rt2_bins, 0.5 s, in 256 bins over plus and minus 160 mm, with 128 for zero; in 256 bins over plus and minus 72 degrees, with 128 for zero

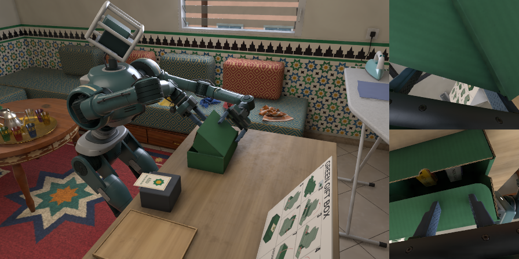R 426 48 140, 74 2 -67, -2 100 1, 50. L 543 63 109, -16 -95 -27, 69 9 -72, 103. Base. Camera 837 -1051 725, -34 82 -47, 93 37 -2

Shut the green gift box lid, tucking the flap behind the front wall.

0 122 129 111 128 125 128 139 123 130 122 126 112 123 17 128 128 128
